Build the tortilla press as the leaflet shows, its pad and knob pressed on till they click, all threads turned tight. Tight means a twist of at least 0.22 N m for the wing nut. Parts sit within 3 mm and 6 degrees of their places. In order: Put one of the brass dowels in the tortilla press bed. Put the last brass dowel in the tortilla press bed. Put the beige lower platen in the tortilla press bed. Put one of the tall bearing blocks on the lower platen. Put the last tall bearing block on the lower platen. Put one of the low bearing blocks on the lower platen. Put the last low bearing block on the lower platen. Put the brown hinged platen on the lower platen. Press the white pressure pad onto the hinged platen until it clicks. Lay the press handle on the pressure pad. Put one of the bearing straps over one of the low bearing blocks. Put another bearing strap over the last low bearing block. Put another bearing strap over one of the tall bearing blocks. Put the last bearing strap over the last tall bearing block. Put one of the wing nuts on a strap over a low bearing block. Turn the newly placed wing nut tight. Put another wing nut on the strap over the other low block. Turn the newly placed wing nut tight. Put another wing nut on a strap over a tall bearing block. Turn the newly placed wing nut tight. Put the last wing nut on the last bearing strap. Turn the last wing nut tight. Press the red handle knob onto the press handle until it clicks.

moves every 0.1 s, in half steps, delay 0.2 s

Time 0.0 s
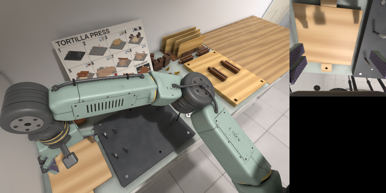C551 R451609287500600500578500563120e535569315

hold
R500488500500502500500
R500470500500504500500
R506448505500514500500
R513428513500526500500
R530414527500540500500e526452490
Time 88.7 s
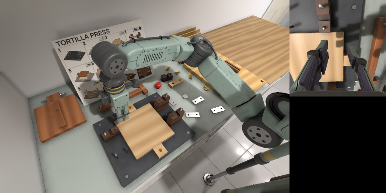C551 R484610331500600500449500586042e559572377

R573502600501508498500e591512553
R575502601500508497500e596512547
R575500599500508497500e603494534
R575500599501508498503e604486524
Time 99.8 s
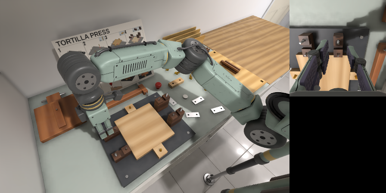C551 R463607316501600499445501583038e541568356

R458526561e490518497
R469538545
R483536525
R491528511
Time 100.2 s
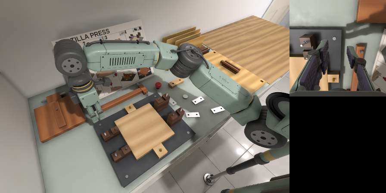C551 R455612327501600499445501583038e538572355

R497514503
hold
hold
hold
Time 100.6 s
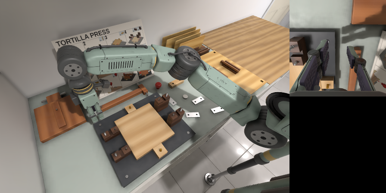C551 R454616329501600500445500583038e538574356

B500501499
B499504498
B497509496
R498502499 B496514493
B496518490
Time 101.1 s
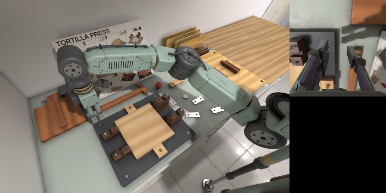C551 R453616328500600500446500584038e537574355

B495522489
B494525487
B492529485
B491533482
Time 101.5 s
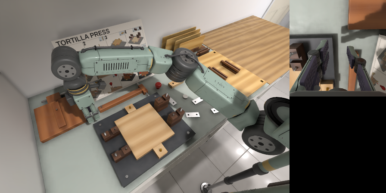C551 R449616328500600500448500586038e534574351

B491536481
B491538480
B491540479
B490542478
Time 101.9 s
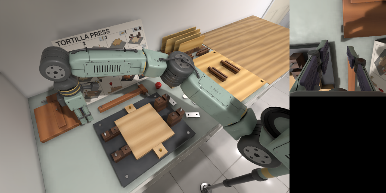C551 R443616327500600500453500588038e529574346

B490542478
B489543477
B489544477
B490543478
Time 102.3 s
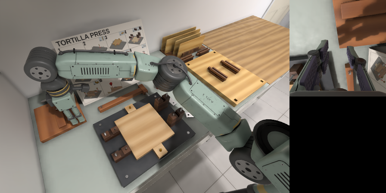C551 R434616326500600500460500592038e522574339

B490542478
B490540478
B491539479
B491537481
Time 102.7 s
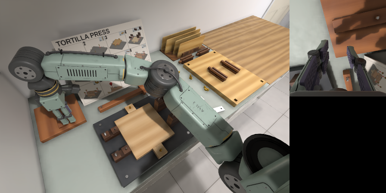C551 R426616326500600500466500594038e514574333

B491534482
B492531484
B493528485
B494524487
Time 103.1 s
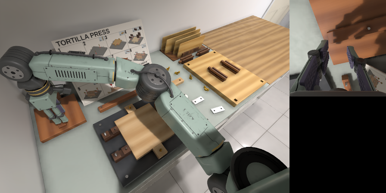C551 R420616326500600500471500596038e508574329

B495520489
B496516492
B497511495
B499506497
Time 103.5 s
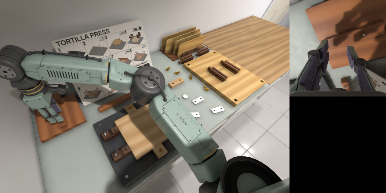C551 R415616327500600500474500597038e504574326

hold
hold
hold
hold
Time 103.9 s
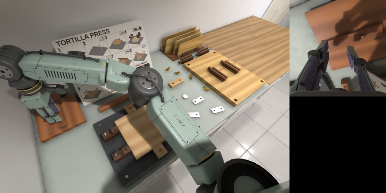C551 R415616327500600500475500597038e503574326

hold
R495490509500522500503
R489482517500548500507
R486484524500564500500
R483494527500574500507e478494480
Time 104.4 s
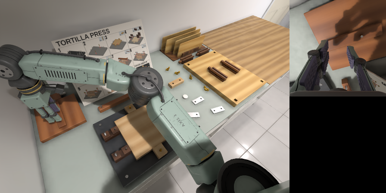C551 R414615329500600500486500599039e501574325

R482500529500578500500e478496480
R483504527502580501500e478502482
R485512529503578500500e478508482
R486516527500574500500e477510484
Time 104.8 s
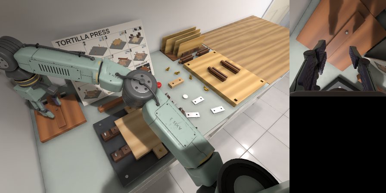C551 R410613334500600499541501591048e496573320

R487518520500562500500e480510487
R492520514502544501500
R495514506502522501500
R500504503500506500500
